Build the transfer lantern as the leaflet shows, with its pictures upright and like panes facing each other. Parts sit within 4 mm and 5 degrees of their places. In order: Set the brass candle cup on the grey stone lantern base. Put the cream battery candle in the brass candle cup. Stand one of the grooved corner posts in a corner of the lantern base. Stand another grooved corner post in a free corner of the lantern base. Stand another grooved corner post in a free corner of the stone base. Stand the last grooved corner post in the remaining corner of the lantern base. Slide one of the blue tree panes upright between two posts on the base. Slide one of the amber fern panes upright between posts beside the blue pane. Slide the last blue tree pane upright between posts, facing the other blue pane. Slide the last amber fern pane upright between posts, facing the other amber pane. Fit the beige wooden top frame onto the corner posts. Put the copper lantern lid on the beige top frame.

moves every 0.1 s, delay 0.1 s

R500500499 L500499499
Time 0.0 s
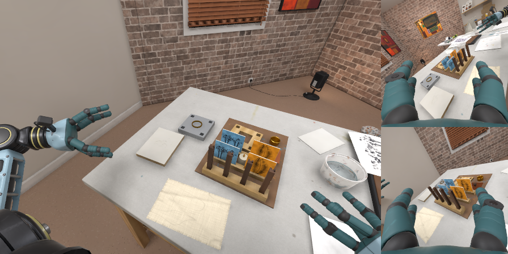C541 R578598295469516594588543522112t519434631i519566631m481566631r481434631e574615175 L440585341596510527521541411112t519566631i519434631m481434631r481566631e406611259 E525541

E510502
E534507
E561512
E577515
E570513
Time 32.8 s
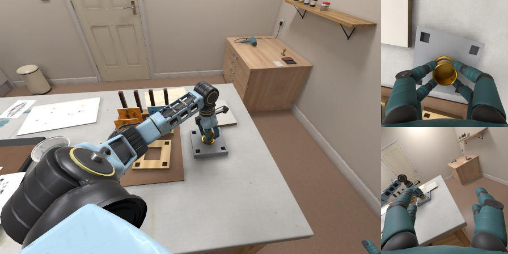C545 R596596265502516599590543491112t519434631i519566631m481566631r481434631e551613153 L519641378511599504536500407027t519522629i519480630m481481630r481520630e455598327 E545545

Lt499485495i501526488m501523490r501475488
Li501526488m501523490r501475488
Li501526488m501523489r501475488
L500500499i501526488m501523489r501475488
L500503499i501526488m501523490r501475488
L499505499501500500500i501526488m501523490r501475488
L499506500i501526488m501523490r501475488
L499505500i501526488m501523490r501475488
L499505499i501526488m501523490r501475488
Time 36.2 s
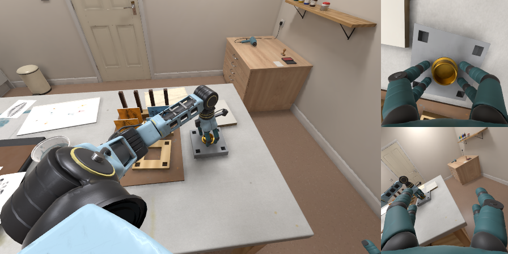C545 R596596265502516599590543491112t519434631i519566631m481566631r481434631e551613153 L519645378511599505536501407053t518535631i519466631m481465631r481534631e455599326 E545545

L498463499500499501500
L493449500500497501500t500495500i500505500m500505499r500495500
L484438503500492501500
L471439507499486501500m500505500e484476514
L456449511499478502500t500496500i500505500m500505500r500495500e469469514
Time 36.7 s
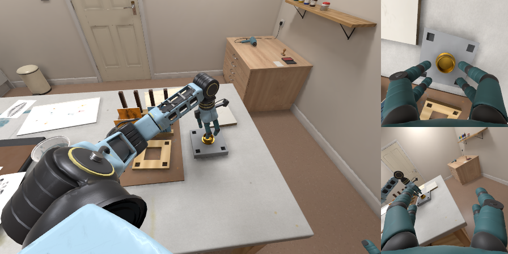C545 R596596265502516599590543491112t519434631i519566631m481566631r481434631e551613153 L518631379510599506539501408047t518531631i519469631m481468631r481532631e454596329 E545545

L442464515498470502500t500496500m500504500r500496500e455462511
L429480518497464503500t500495500i500507499m500507499r500492499e448465503
L420490521497459503500t500498500i500502500m500502500r500498500
L416496522497457503500t500495499i500509498m500509498r500491498
L416497522497457502500t500500501i500499501m500499501r500501501
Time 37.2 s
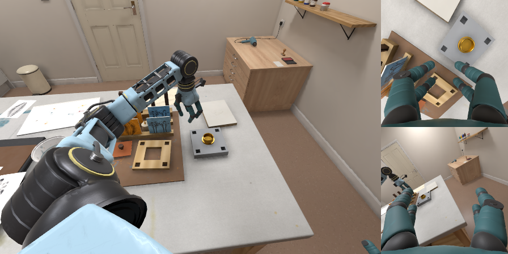C545 R596596265502516599590543491112t519434631i519566631m481566631r481434631e551613153 L495617385505600506572501430035t518526631i519475630m481475630r481525631e438583332 E545545

L416498522496457502500
L418498521496458502500t500502501i500496501r500504501
L423501520497460502500
L433507517497465501500m500499500
L446518513498472501500
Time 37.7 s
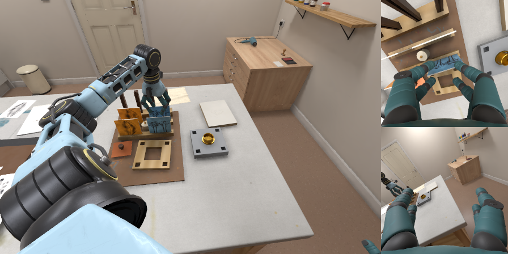C545 R596596265502516599590543491112t519434631i519566631m481566631r481434631e551613153 L463617394501600503598500482035t518526631i519475631m481474631r481525631e425576328 E545545

L461530509499480501500
L476540505499488501500
L487542502500494501500
L494535499
L498524498
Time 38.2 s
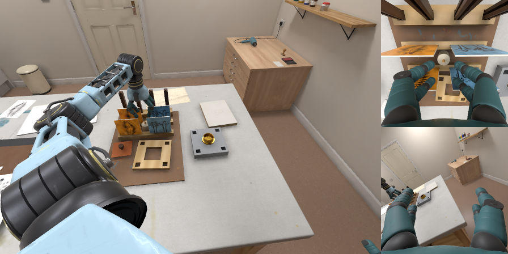C545 R596596265502516599590543491112t519434631i519566631m481566631r481434631e552613153 L447628399501600500600499510036t518526631i519474631m481474631r481526631e423578326 E545545

L500513498
hold
L500502499
hold
hold
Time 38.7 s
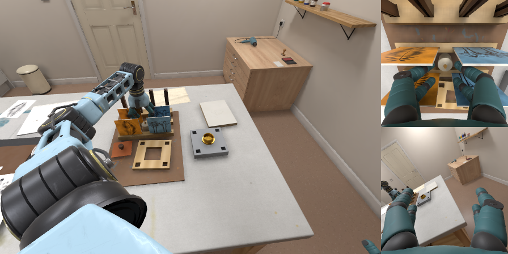C545 R596596265502516599590543491112t519434631i519566631m481566631r481434631e551613153 L447635399500600500599500510036t518526631i519474631m481474631r481526631e424580325 E545545

hold
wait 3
L501498498
hold
hold
hold
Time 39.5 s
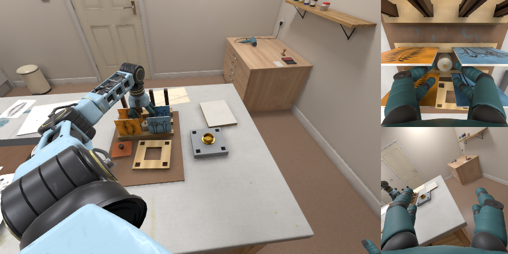C545 R596596265502516599590543491112t519434631i519566631m481566631r481434631e551613153 L447635399500600500600500510036t518526631i519474631m481474631r481526631e424581325 E545545

L500504498
L500510498
L500520498
L500526499t500493500i500506500m500506500r500494500
L500526499t500496499i500503499m500504499r500496499
L500521499t500489497i500515496m500516496r500484496
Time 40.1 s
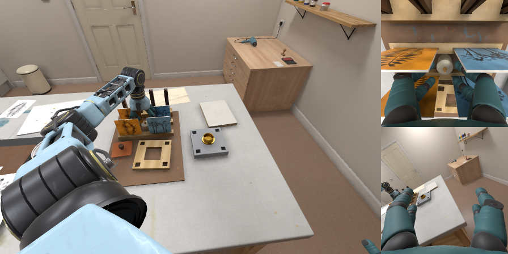C545 R596596265502516599590543491112t519434631i519566631m481566631r481434631e551613153 L447640398500600500599500510034t518525631i519475631m481475631r481525631e425583325 E545545

L500513498t500494500i500505500m500505500r500495500
Lt500496501m500503501r500497501
Lt500499500i500503500m500503500r500497500
Lt500490495i500518493m500519492r500482492
Lt500481490i500530484m500531483r500470483
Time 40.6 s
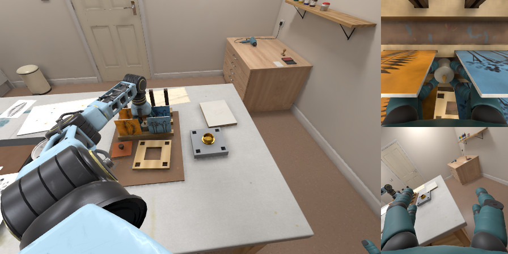C545 R596596265502516599590543491112t519434631i519566631m481566631r481434631e551613154 L447646399500600500600500510019t518517631i519482631m481482631r481517631e426585325 E545545

Lt500480489i500531482m500532481r500469481
Li500529483m500530482r500470482
Lt500482491r500471483
L500495499t500483492
L500490499
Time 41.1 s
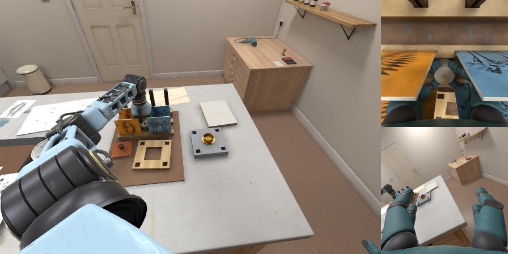C545 R596596265502516599590543491112t519434631i519566631m481566631r481434631e551613153 L447646398500600500600500510012t519514628i519485629m481485629r481514629e426585325 E545545

L500479499
L500465498
L500449498
L501435497500501500500e489474504
L506431496500503500500e492472506
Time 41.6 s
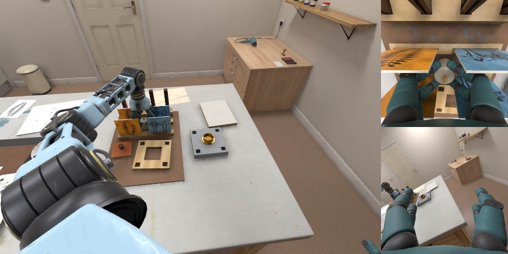C545 R596596265502516599590543491112t519434631i519566631m481566631r481434631e551613153 L447637398500600501600500510009t520511628i519486629m481486629r481514629e424582325 E545545

L514434494500508500500
L526447491499514500500
L539461487499520500500e506484510
L552476484499527500500e510492509
L563487480500532500500
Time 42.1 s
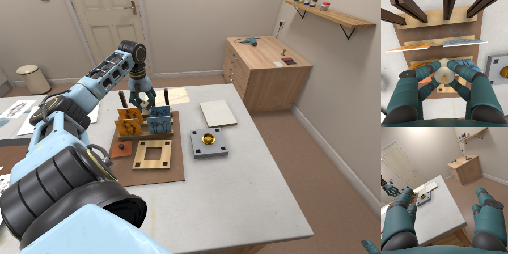C545 R596596265502516599590543491112t519434631i519566631m481566631r481434631e551613153 L452615397500600501600500500009t520511628i519486629m481486629r481514629e423573328 E545545

L570494478500536500500
L575498477500538499500e531513514
L576499478500539499500e536510516
L577499478500540499500e538505516
L576503478500539499500
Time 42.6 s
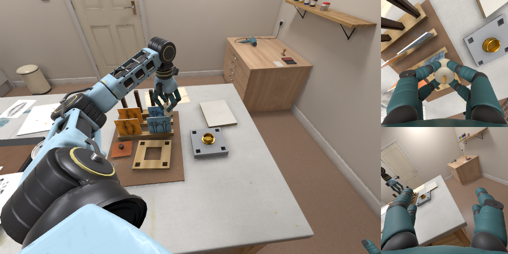C545 R596596265502516599590543491112t519434631i519566631m481566631r481434631e551613153 L480611389499600501588501452009t520511628i519486629m481486629r481514629e432575332 E545545

L575509478500539499500
L570521479500536499500
L563533481500532499500
L551542485500526499500
L537545488500520500500
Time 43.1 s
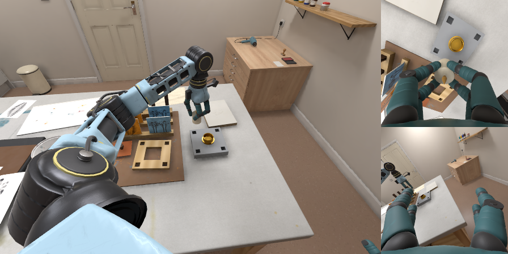C545 R596596265502516599590543491112t519434631i519566631m481566631r481434631e551613153 L509616381499600501552501415009t520511628i519486629m481486629r481514629e449580337 E545545

L524540492500513499500
L512530495
L505519497501503499500
L501510498
hold
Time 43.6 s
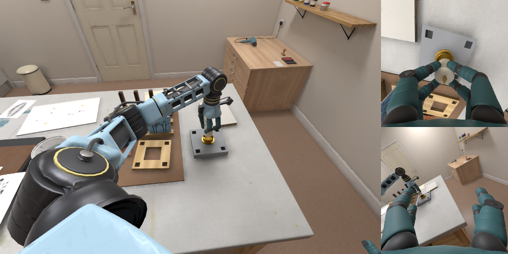C545 R596596265502516599590543491112t519434631i519566631m481566631r481434631e551613153 L519631378500600500536500407009t520511628i519486629m481486629r481514629e456585335 E545545

hold
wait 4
L499499500
hold
hold
hold
